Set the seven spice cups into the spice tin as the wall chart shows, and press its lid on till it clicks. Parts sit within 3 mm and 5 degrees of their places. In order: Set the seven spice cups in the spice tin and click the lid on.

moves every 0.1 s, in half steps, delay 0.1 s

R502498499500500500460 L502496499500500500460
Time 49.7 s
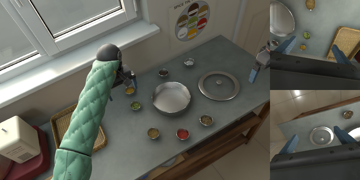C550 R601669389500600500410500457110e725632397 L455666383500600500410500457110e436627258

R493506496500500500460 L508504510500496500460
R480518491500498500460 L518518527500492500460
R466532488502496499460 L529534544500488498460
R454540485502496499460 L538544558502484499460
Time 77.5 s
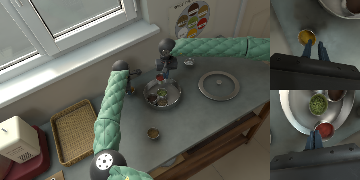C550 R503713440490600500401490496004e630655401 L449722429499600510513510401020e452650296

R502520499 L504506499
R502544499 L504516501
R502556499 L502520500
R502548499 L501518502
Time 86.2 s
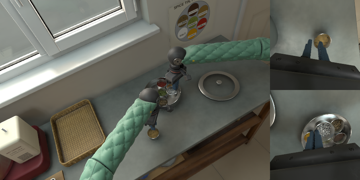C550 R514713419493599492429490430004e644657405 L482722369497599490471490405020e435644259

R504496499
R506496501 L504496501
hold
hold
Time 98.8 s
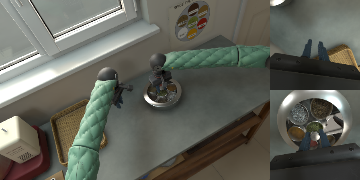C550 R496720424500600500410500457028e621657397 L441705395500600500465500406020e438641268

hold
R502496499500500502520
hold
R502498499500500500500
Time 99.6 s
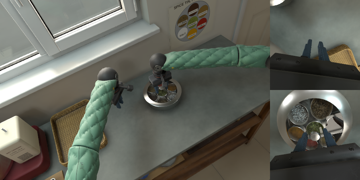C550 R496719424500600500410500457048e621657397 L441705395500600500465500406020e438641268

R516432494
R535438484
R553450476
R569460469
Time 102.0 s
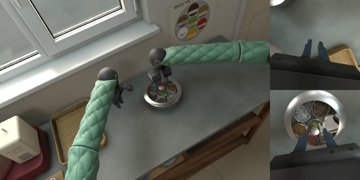C550 R496712423500600500410500457048e622653397 L441705395500600500465500406020e438641268

R502528499
R502520499
R502514499
hold
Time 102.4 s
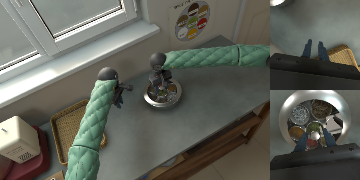C550 R496718423500600500410500457048e621656397 L441705395500600500465500406020e438641268

hold
hold
R502496499500500500460
R502498499500500500460
R502498499500500500460
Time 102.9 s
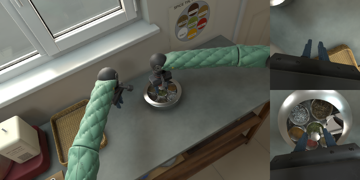C550 R496719423500600500410500457048e621657397 L441705395500600500465500406020e438641268

R502496499500500500460
hold
hold
R504490499
R504478499
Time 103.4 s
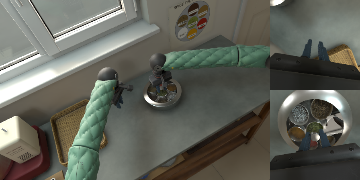C550 R496719423500600500410500457028e621657397 L441705395500600500465500406020e438641268

R502472499
R502476499
R502484499
hold
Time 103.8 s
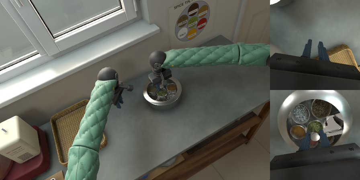C550 R496715423500600500410500457028e621655397 L441704395500600500465500406020e438641268

hold
R502494499
hold
hold
R502504499
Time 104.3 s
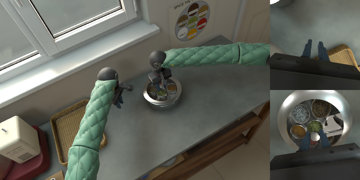C550 R496715423500600500410500457028e621655397 L441705395500600500465500406020e438641268

R502512499
R502514499
R502512500
R504514499
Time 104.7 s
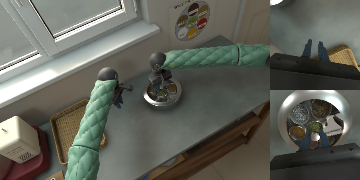C550 R496718423500600500410500457028e621656397 L441705395500600500465500406020e438641268

R505514497
R504512499
R502516499
R502518499
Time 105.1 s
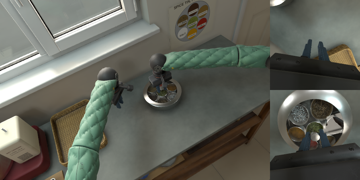C550 R496720423500600500410500457028e621657397 L441704395500600500465500406020e438641268

hold
R502510499
R504502499
R504500499
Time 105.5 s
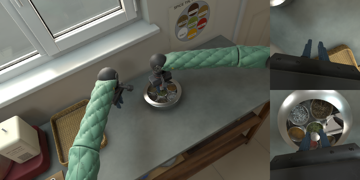C550 R496720423500600500410500457028e621657397 L441705395500600500465500406020e438641268

hold
hold
R505494497
hold
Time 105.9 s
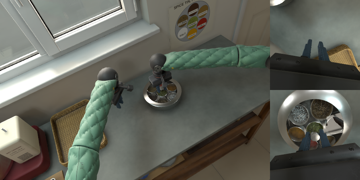C550 R496720423500600500410500457028e621657397 L441705395500600500465500406020e438641268

hold
hold
R502496499500500500528
hold
hold
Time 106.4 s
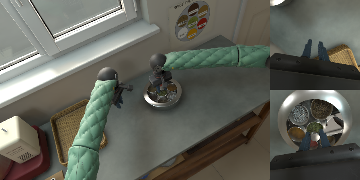C550 R496719423500600500410500457028e621657397 L441705395500600500465500406020e438641267

hold
hold
R504496499
hold
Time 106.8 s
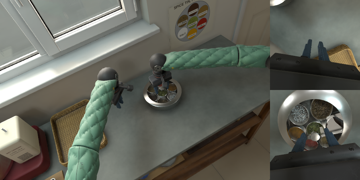C550 R496719423500600500410500457056e621657397 L441705395500600500465500406020e438641268

hold
hold
R502474499
R505448497
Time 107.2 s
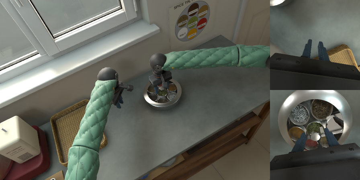C550 R496719423500600500410500457056e621657397 L441705395500600500465500406020e438641268

R516428494
R534422487
R563430476
R588448467
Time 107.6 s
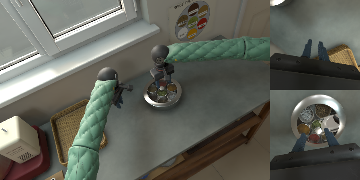C550 R501704421500600500410500457056e626650399 L441705395500600500465500406020e438641268

R594462467
R588468467
R573474470
R557478477
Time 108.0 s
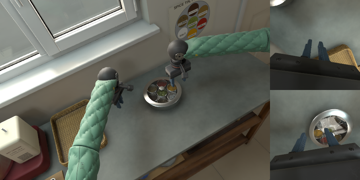C550 R520696414500600501410500457056e645646405 L441704395500600500465500406020e438641268

R539486483
R527490490
R515494495
hold
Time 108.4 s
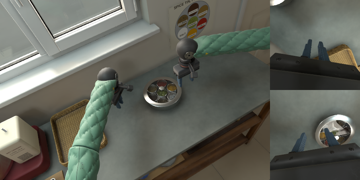C550 R527694411500600500410500457056e654645407 L441705395500600500465500406020e438641267

hold
hold
hold
hold
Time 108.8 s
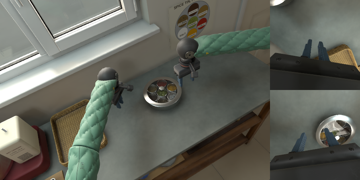C550 R528694411500600500410500457056e655645407 L441705395500600500465500406020e438641268

hold
hold
hold
hold
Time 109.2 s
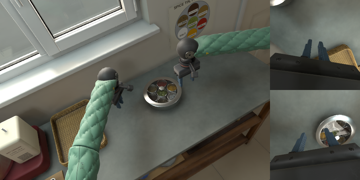C550 R528694411500600500410500457056e655645407 L441705395500600500465500406020e438641268

done
